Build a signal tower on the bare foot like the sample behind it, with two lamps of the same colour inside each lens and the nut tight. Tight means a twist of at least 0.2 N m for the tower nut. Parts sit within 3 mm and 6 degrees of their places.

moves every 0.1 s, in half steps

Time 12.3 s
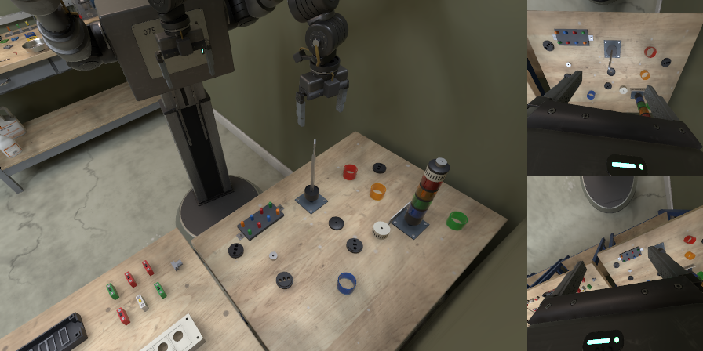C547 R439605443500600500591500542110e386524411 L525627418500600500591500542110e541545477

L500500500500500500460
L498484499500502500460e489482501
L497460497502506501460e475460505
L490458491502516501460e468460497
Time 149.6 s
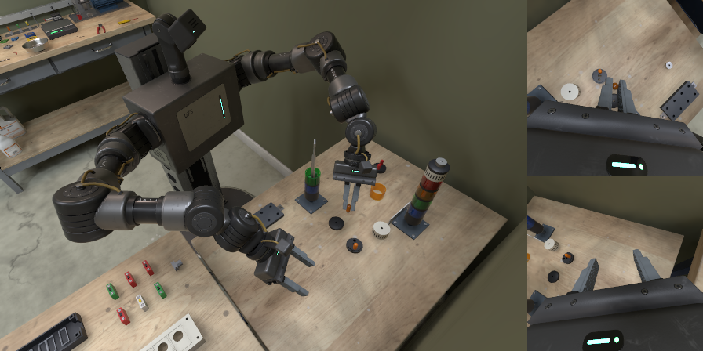C547 R508672326569569476468500405062e398615343 L543680377485584448404500528011e537612477

L548610491
L546608493
L533592495
L517572499
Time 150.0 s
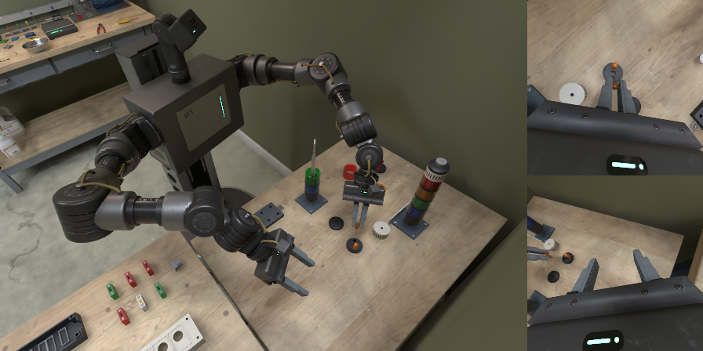C547 R508672326569569476468500405062e398615343 L551701376485584448404500528011e539626473

L504538499
hold
hold
hold
L495502488
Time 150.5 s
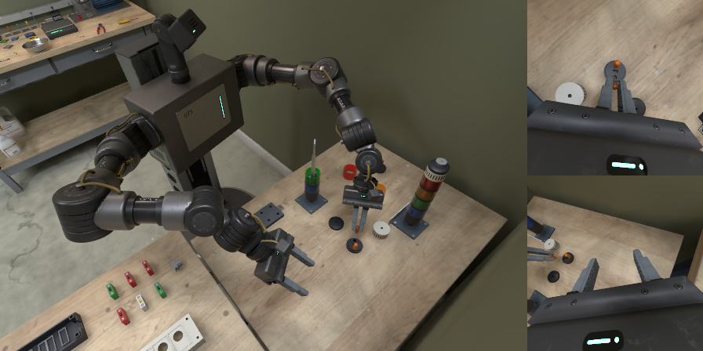C547 R508672326569568476468500405062e398615343 L551704376485584448404500528011e540629472

L491506474
L490512472
L493514481
L497516491
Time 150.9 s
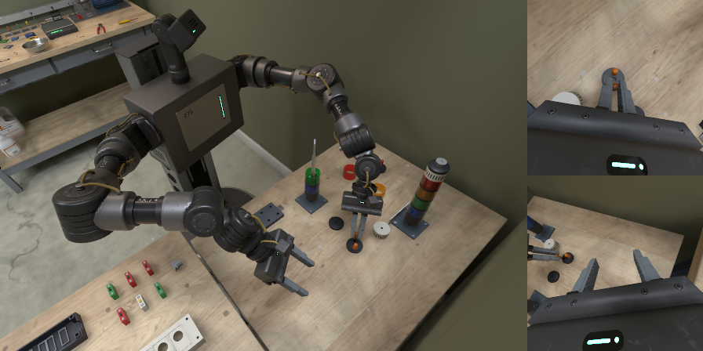C547 R507672326569569476468500405062e398615343 L550706371485584448404500528011e537632467

L501518498
L500520500
L500518500
L500510500
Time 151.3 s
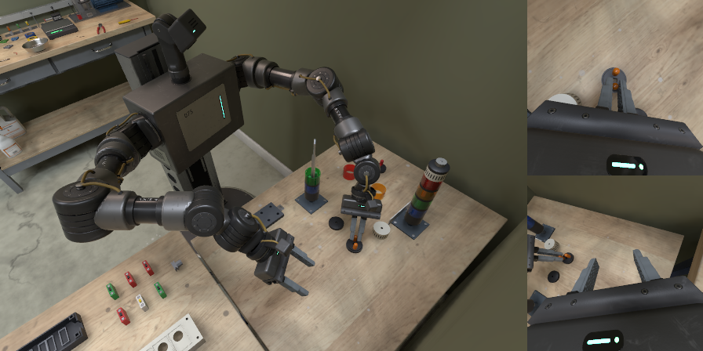C547 R508672326569569476468500405062e398615343 L550709371485584448404500528011e536635467

hold
hold
L500500500500500500510
L500500500500500500506
hold
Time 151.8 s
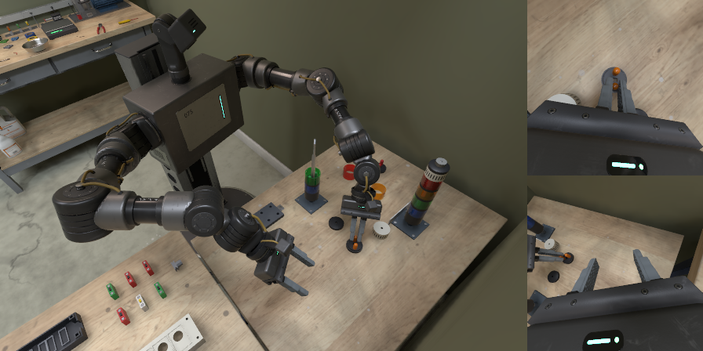C547 R508672326569568476468500405062e398615343 L550710371485584448404500528011e536635467

hold
hold
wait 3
L502480513500500500540
L507460527500500500540
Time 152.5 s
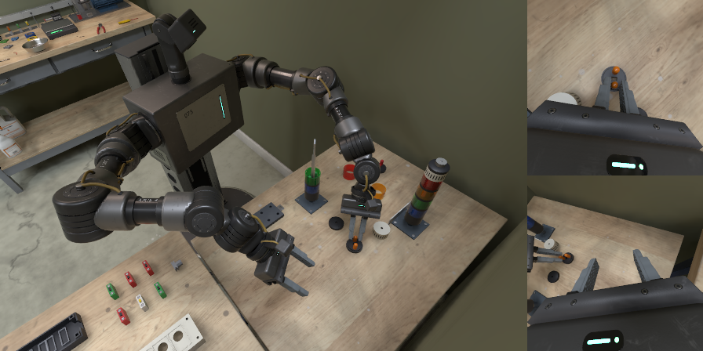C547 R508672326569569476468500405062e398615343 L550708372485584448404500528017e537634467

L515442542500502500540
L522444552498506501540
L537460565493514502528
L551484576490520505500
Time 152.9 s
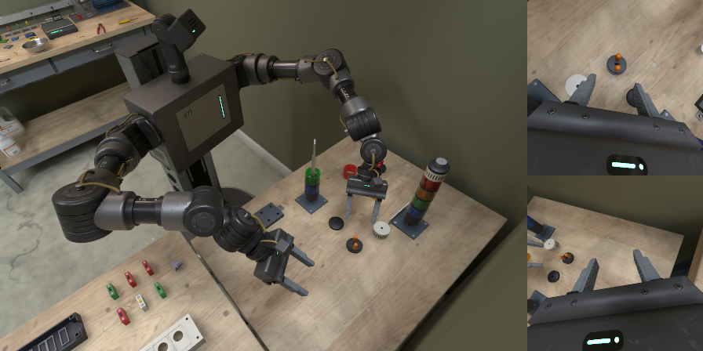C547 R507672326569568476468500405062e398615343 L555698383481582447406500534066e543626478

L560502585488526507500
L562508585486528506500
L560510585486528506500
L558510584487528509500
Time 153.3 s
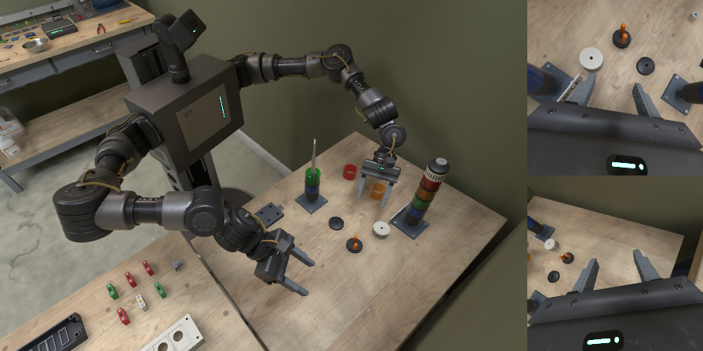C547 R508672326569568476468500405062e398615343 L568700400468576444414500550066e552629493

L558512584487528509500
L560512580487526509500
L549510567489522507500
L533504550494516507500
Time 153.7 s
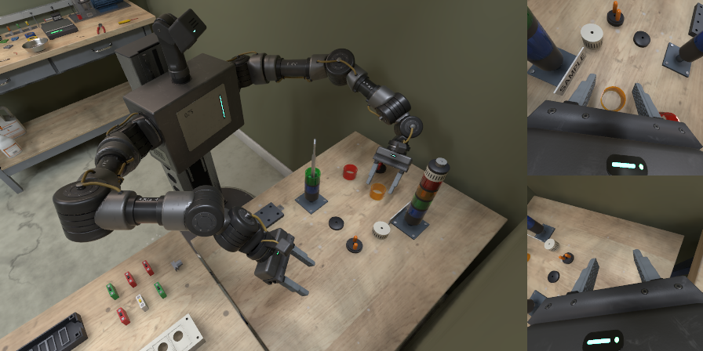C547 R508672326569569476468500405062e398615343 L578702415454569445423500564066e555636499

L517502528
L505500510499504502500
hold
L500502500500500500500
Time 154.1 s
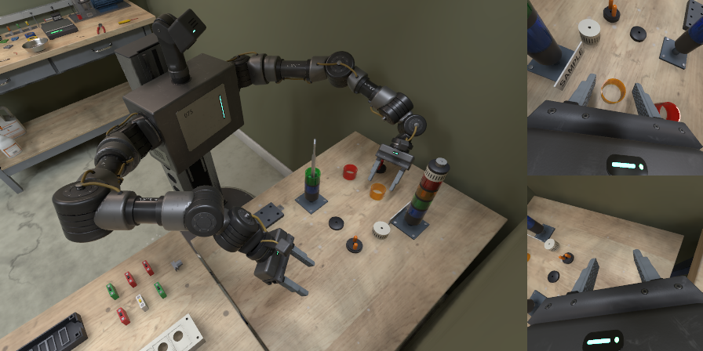C547 R508672326569568476468500405062e398615343 L579702417451568445425500566066e555638499

hold
hold
L498514499
L496532501
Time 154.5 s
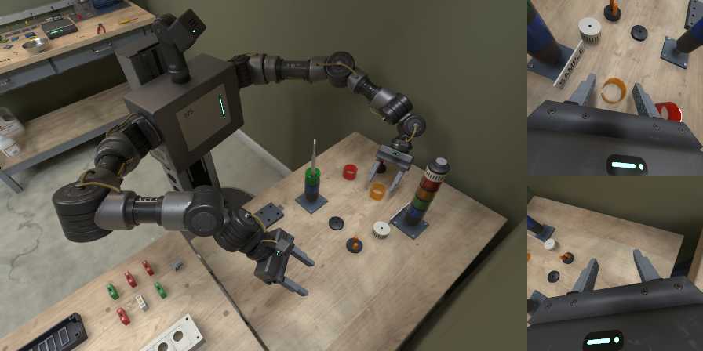C547 R507672326569568476468500405062e398615343 L579704417452569445425500566066e556638499

L496546501
L498546501
L500542500
L500532500
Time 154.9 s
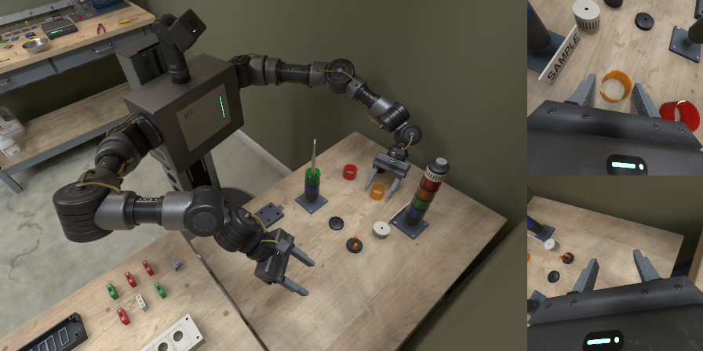C547 R508672326569569476468500405062e398615343 L579712417452568445425500566066e556644498

L500518500
hold
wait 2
L500500500500500500481
hold
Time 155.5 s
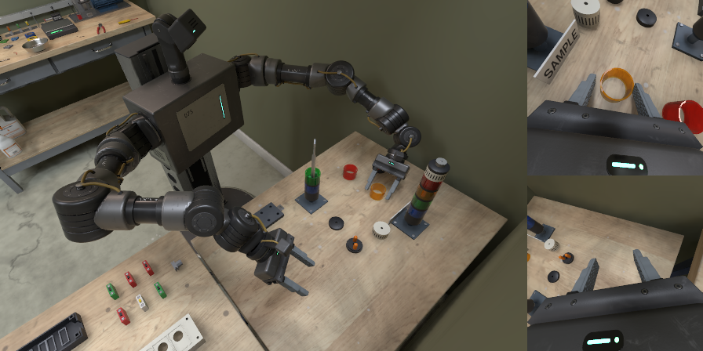C547 R508672326569569476468500405062e398615343 L579714417452568445425500566066e555646498

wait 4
L500500500500500500497
hold
hold
L498474499
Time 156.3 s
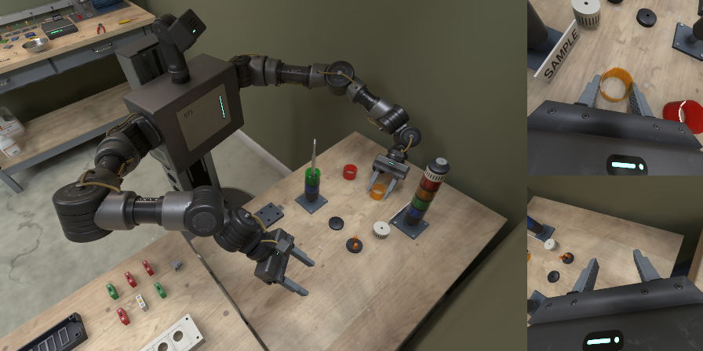C547 R508672326569569476468500405062e398615343 L579714417452568445425500566049e555646498

L495448494500498500500
L485428475498494499500
L469432451500490500500
L453452426500486500500
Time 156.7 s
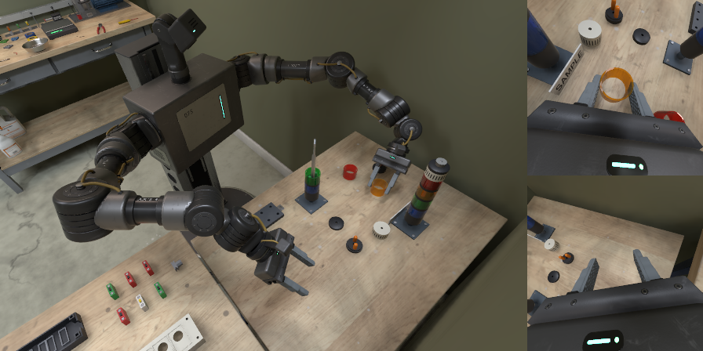C547 R508672326569568476468500405062e398615343 L576703413454568443422500563049e555638499

L444474408500482500500
L440490399500480500500
L439494396500480500500
L438496398500480500500
